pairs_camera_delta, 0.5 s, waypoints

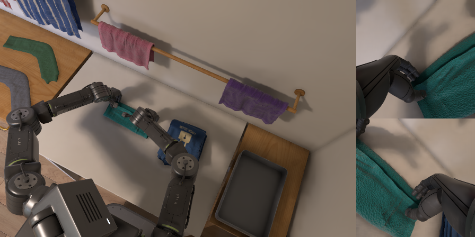R -148 20 1272, -15 55 82, 42 -71 56, 31, tips 12 18 104, 18 61 105, 3 61 106, -11 62 102, -23 63 92. L -305 -75 1303, -15 55 82, -41 72 -56, 31, tips 13 -17 105, 18 -61 105, 3 -61 105, -11 -62 102, -23 -64 92. Base. Camera 1999, 8 -42 -90

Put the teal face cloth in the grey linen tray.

R: position x=+26 y=-45 z=+22 rotation rx=+6.5 ry=+3.4 rz=-1.1 grip=+6 thumb thumb_x=+0 thumb_y=-5 thumb_z=+0 index index_x=+0 index_y=+4 index_z=+0 middle middle_x=+0 middle_y=+4 middle_z=+0 ring ring_x=+0 ring_y=+4 ring_z=+0 little little_x=+0 little_y=+4 little_z=+0 | L: position x=+20 y=-39 z=+18 rotation rx=+7.0 ry=+3.2 rz=-0.8 grip=+6 thumb thumb_x=+0 thumb_y=+3 thumb_z=+0 index index_x=+0 index_y=-4 index_z=+0 middle middle_x=+0 middle_y=-4 middle_z=+0 ring ring_x=+0 ring_y=-3 ring_z=+0 little little_x=+0 little_y=-4 little_z=+0 | base forward=+0 left=+0 turn_left=+0.0
